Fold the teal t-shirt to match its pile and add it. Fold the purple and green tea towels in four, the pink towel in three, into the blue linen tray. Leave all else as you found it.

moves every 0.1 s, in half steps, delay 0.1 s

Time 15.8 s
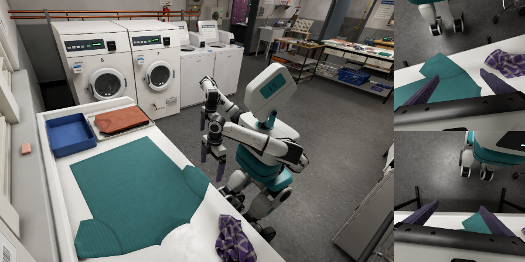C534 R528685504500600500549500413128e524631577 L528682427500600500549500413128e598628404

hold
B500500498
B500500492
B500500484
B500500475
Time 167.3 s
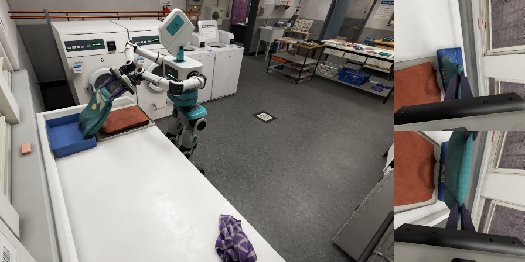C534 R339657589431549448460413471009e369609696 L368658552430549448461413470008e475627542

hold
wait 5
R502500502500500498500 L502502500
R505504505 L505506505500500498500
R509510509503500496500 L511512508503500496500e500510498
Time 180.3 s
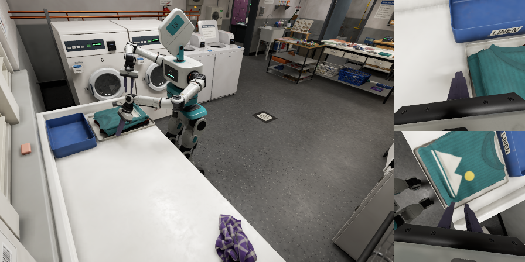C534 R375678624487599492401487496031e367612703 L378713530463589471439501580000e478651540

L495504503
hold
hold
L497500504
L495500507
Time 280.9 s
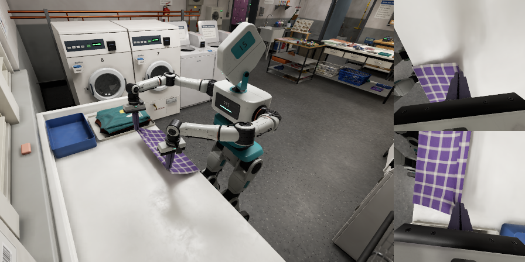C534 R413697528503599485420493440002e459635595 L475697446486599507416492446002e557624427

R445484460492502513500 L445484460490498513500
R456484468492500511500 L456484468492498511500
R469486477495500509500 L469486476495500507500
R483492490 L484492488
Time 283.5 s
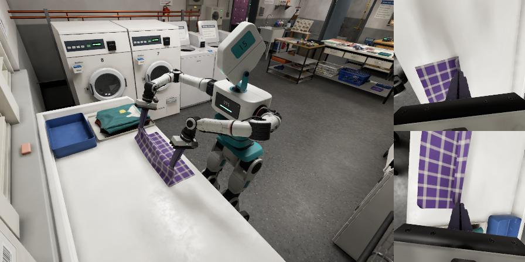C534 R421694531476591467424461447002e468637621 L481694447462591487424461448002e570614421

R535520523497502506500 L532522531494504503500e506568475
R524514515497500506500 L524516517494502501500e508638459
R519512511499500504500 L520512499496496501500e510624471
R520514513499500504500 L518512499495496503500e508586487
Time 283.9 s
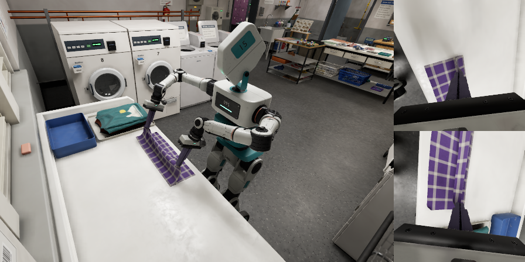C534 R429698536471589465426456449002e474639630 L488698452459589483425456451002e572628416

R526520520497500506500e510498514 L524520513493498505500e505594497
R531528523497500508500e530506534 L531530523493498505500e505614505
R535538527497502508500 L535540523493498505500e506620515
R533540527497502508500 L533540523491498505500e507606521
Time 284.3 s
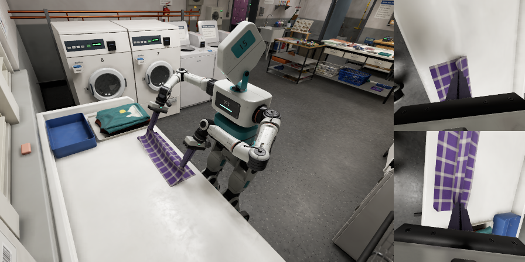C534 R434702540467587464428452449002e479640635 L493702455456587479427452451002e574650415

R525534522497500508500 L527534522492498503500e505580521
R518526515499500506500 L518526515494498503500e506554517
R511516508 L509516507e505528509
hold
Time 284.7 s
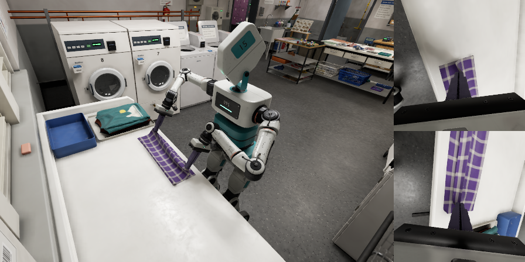C534 R440709544462585463431447451002e485641641 L498709459454585474429447453002e576668419

hold
hold
L500500500
hold
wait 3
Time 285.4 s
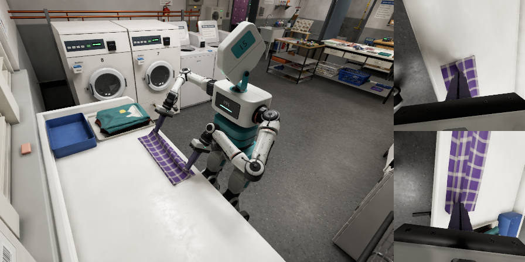C534 R441710545462585463431447451002e485641641 L499710459454584473430447453002e576669419

R492492497502500498500 L495492495502500498500
R485482492503500496500 L489484490503500494500
R474474484505500493500 L482476485505500493500
R469470479510500489500 L476470481507502491500
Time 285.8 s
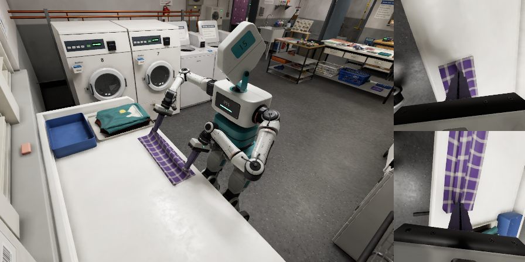C534 R438708543464586464430450450002e484641640 L498708458456586475428449453002e575667419

R465466477510500487500 L473466478508502489500
R465466475510500489500 L471466478508500489500
R465468477509500491500 L469468477505500491500
R465470477510500489500 L469470476505500491500
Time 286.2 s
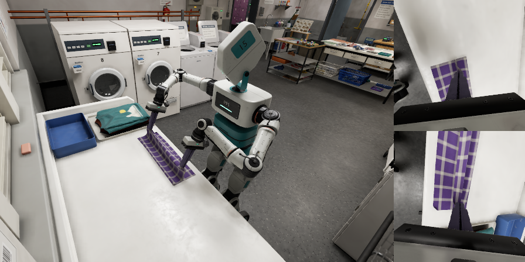C534 R431700538472591470426460446002e475639631 L491701454462591481424458450002e571662419

R461470472512500488500 L465470473508500489500
R458470470512500488500 L462468470510500489500
R452468467512500488500e464476424 L456468466510502487500
R452468467512500486500 L453468463508502487500
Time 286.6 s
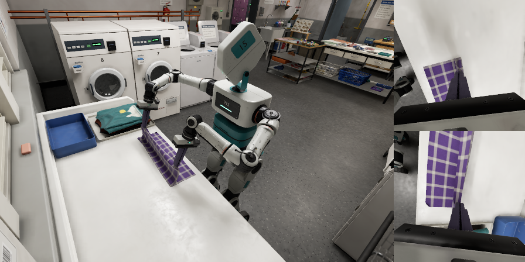C534 R422694532482596478422472444002e466636617 L483694448470595487421468448002e566657421

R454470469512500486500 L454472465508500487500
R461478474512500486500 L462478470508500489500
R476488485512500486500 L476486483507500491500
R491496495512500488500 L491496493505500491500
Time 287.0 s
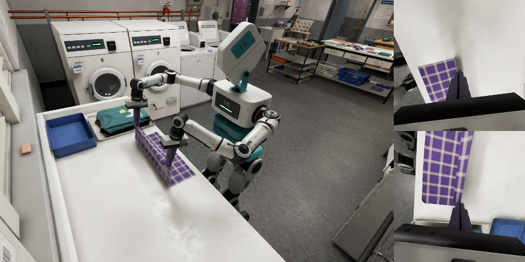C534 R414688525494599486420487441002e460632598 L474688441480598494417480447002e557649425

R507510507512500489500 L508510503503500492500
R518522515510500489500 L520522513503500494500
R529534522510500487500 L531536521503500496500
R536542529510500487500 L539542526503498496500
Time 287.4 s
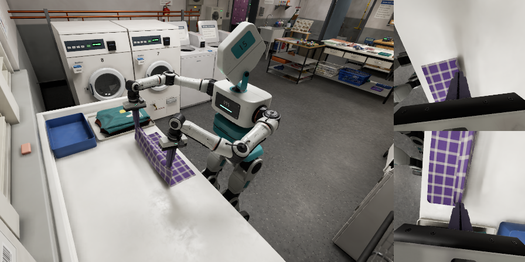C534 R416691527503600494420499440002e459631591 L477691443485599498416486447002e555649427

R540546532510500487500 L540544530503500494500
R540544532510500487500 L542544530503500494500
R536542529510500487500 L539544528503500494500
R535538525512500488500 L535540523
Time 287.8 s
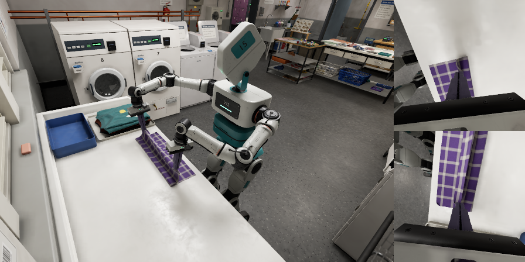C534 R423700533511599500420509440002e459635594 L484700448487599499416489446002e560656424

R533536525512500489500 L533536523499500496500
R533536525512498489500 L533536523
R531536524512498489500 L533536525499500496500
R529534522512500489500 L531532523
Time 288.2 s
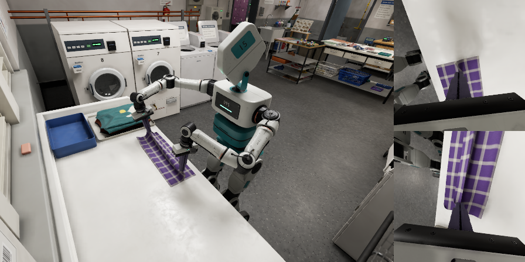C534 R432709539521597509422522441002e459638595 L493709454490599499416491446002e564662423

R526528520509500491500 L526526518498500498500
R518518515507500495500 L518520513
R509510509505500497500 L511512508498500498500
hold
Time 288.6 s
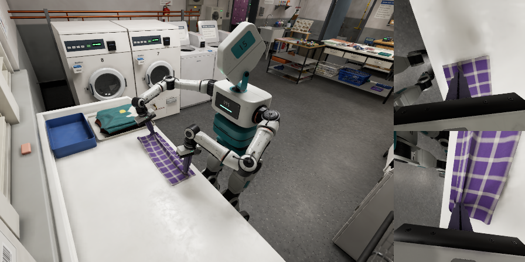C534 R437714542526595515423530443002e459641595 L498714458491600498416491446002e567666423

hold
hold
hold
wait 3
R498502498497500504500 L500504498
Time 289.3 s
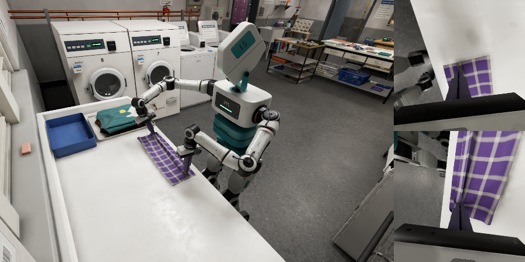C534 R437714542527595515424531443002e459641595 L498714458491600498416491447002e567666423

R496506497495500509500 L502508498498500502500
R494512497492500515500 L504512501496500501500
R495516495491500519500e507494533 L504514503494498501500
R495518495491498521500 L504516503494498501500
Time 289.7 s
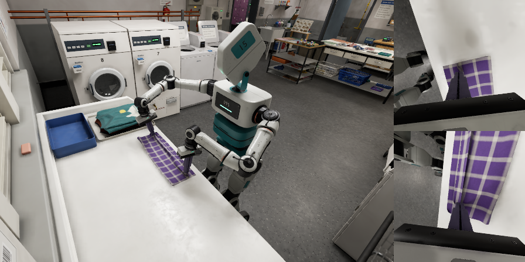C534 R436716542519598511422521442002e459641599 L498716458490599496416490447002e567667423

R493516495489498519500 L504516501494500501500
R494514497492500515500 L504512501
R496510497494500511500 L502510500498500500500
R498506500497500508500 L500506498498500500500
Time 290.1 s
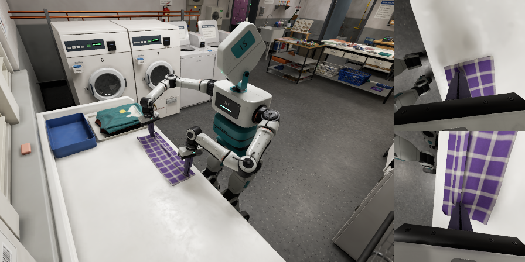C534 R435719541506600505420507440002e461641605 L499719459489599493416487447002e567668423

R498502500
hold
hold
hold
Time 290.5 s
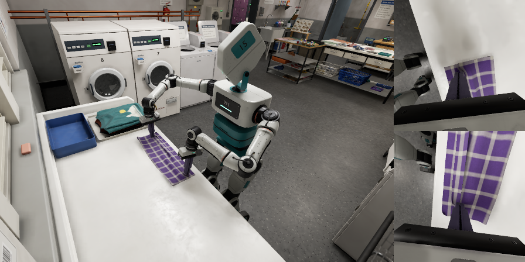C534 R435720540504600503420505440002e462641606 L499719459489599492416486447003e567668423

R501502504500500498510 L506502501500498500507
R505504507500500498517 L510504503500498500516
R509504507498500500500 L509504505
R509502509498500502527 L509502505498500500524
R509500507497500504500 L507498507
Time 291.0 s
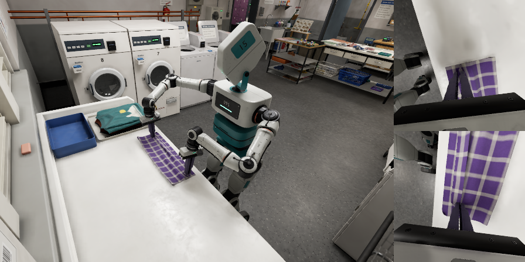C534 R436720541505600503420505440014e462641608 L500720459489599492417486446018e568669423

R509498505497500504509 L507498507500500500509
R509498505497500504500 L507498507
R509498505497500504500 L507498505
hold
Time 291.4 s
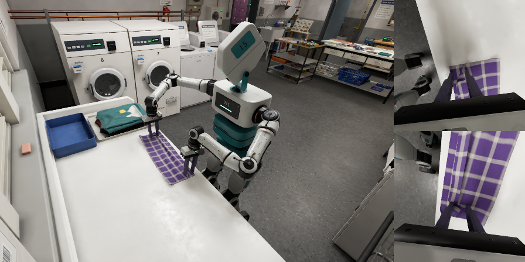C534 R438720543502600501420502440038e464641612 L502720461489599491417486446036e569669423

hold
hold
hold
hold
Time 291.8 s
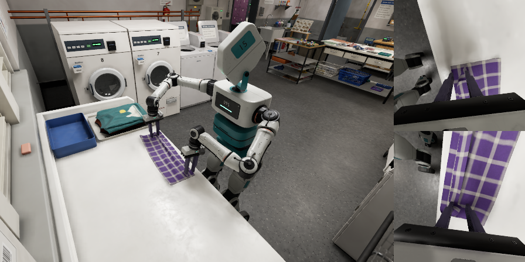C534 R438720543501600500420501440038e464641613 L502720461489599492417486446036e569669423

R502486502498502502500 L500484502500504498503
R504470503498508502503 L501468504503508496504
R504456503500514502500 L501454504503514492500
R504454503500520500500 L500450502503518492500e485456492
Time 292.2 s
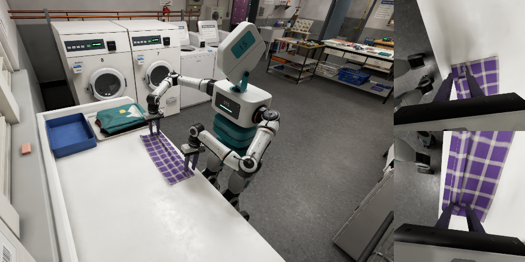C534 R439715544500600499417500444038e465640614 L503715461490599493414488450040e568667423

R500456502500526500500 L500452500503522494500e490444486
R500464500500530500500 L502454498503526496500e496444485
R500468498500532500500 L502458498501528496500e495448489
R498470498500532498500 L501460496501528496500e497444490
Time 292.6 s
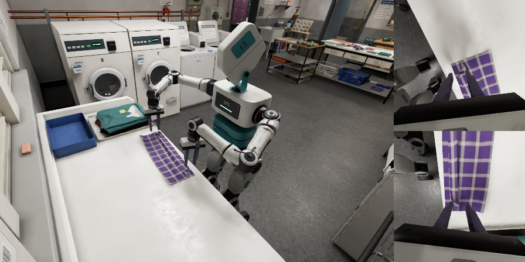C534 R439707544499600499409499459041e465638615 L503706462493600496407492463040e566657421

R496472497500532500500 L501460496501526496500e501446490
R496474499500534500500 L503460494501526496500e503450492
R494476499500534500500 L503464496502528498500e503452494
R492478497500532500500e497488492 L503468494502528498500
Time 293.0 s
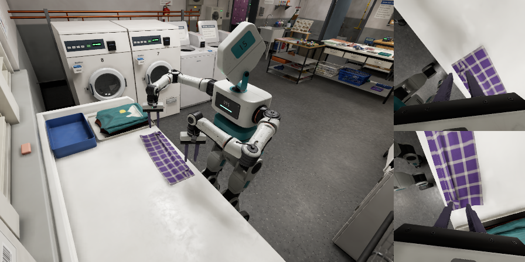C534 R438700544500600499401499486041e465636615 L503696461496600497401495486040e565645419

R493480495500532500500 L503470490501526496500
R491482495500532500500e499488496 L503472490501526496500e502476498
R490488497500532498500 L505478491501528496500e506474497
R487488494500532500500 L506480489500528498500e509478495
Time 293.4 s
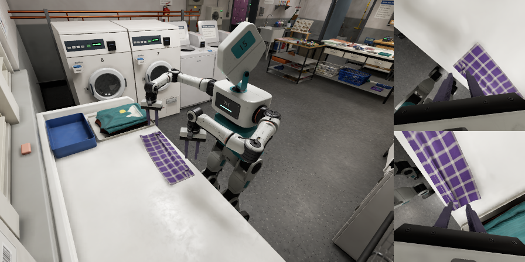C534 R436696543500600499401500510041e465634613 L504690459497600499400498507040e566638418

R485490492500532500500 L506484487500528498500e506488497
R485492492500532500500 L506490487501526496500e506494497
R487496494500526500500 L506494489501520496500
R489498494500518500500 L503496490500514498500
